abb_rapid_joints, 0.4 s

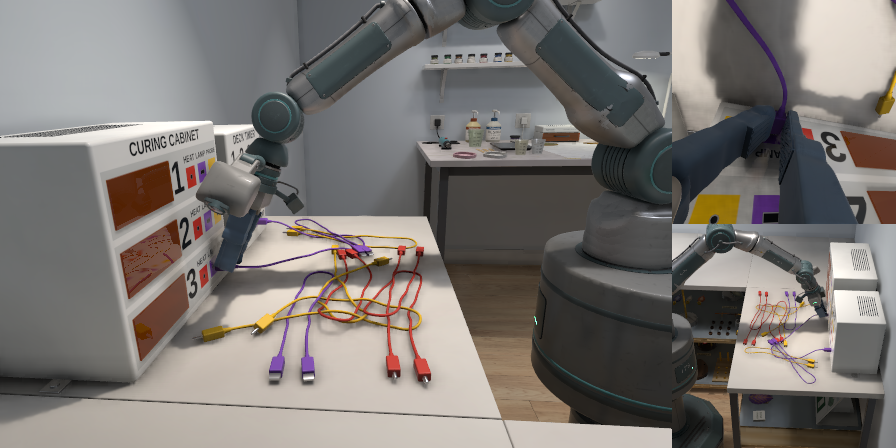R joints -33 42 83 12 32 1, 633 416 51, 28 31 -91, -41 90 17, 12. Torso joints 38. Base. Camera 164 904 314, 45 -84 -30, -88 -47 -3
MoveAbsJ [-32.6,41.9,82.9,11.6,31.9,1.4], vmax, fine, tool0;
g_MoveTo 11.7;
Set_torso [38.0];
Set_base [0.0,0.0,0.0];

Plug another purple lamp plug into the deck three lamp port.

MoveAbsJ [-32.4,43.6,79.8,11.5,32.8,1.4], vmax, fine, tool0;
g_MoveTo 0.4;
